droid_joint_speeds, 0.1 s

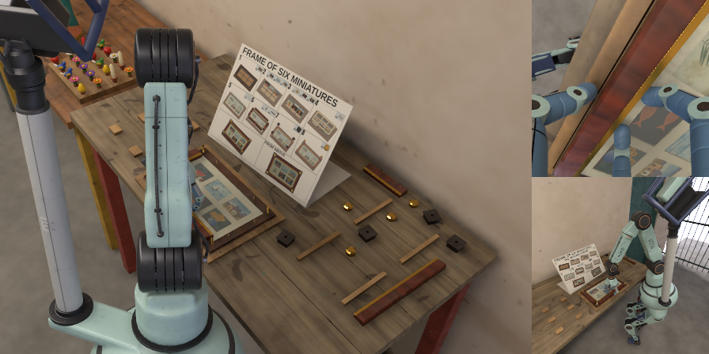R joints -26 12 133 -9 27 67, 280 150 33, -2 -1 -100, 84 -53 -1, 48, tips 0 -34 147, 26 17 145, -26 17 145. Torso joints 220. Base. Camera -587 -374 1075, 69 23 -69, 33 -94 1

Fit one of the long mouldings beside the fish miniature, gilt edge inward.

[0.00, -0.40, 0.01, 0.11, 0.37, -0.13, 0.58, 0.000, -0.067, 0.001, 0.082, 0.041, 0.011, -0.074, 0.032, 0.010, 0.000, 0.000, 0.000, 0.00]
